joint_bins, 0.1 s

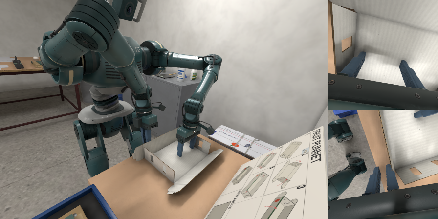R joints 113 1 -128 126 -104 53 38, 295 -15 882, 20 0 -98, 98 -3 20, 14. L joints 93 30 -119 105 -95 63 74, 415 115 844, 1 0 -100, -2 -100 0, 78. Torso joints 408. Base. Camera 696 -374 1274, -61 68 -41, 72 69 9

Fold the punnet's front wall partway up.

128 128 127 127 128 128 126 33 128 128 128 128 128 128 128 180 128 128 128 128
